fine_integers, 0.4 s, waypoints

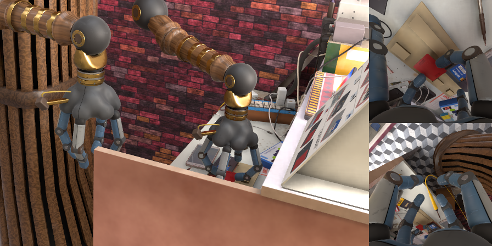R 215 -285 174, -1 0 -100, -18 98 0, 50, tips 0 -35 179, 35 0 178, 0 34 179, -34 0 179. L 479 -10 49, 1 -1 -100, -100 -6 -1, 37, tips 0 28 163, 128 0 171, 0 -28 163, -122 0 174. Base. Camera 768 -1167 739, -32 85 -41, 92 38 8
21492,-28515,17445,2779,-31237,-37,4956,0,-3470,17932,3454,-9,17840,14,3447,17867,-3428,-37,17879,47872,-1043,4900,22795,-21527,234,3690,0,2812,16261,12842,7,17145,-9,-2837,16283,-12183,-5,17386,0,0,0

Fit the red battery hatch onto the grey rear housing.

21486,-28488,17457,2779,-31240,-24,4924,0,-3467,17936,3403,72,17851,60,3408,17809,-3418,-29,17883,45068,4219,4815,22286,-21950,134,2243,0,2564,16106,13191,2,16892,-10,-2325,16035,-12146,-11,17405,-9,-10,-3
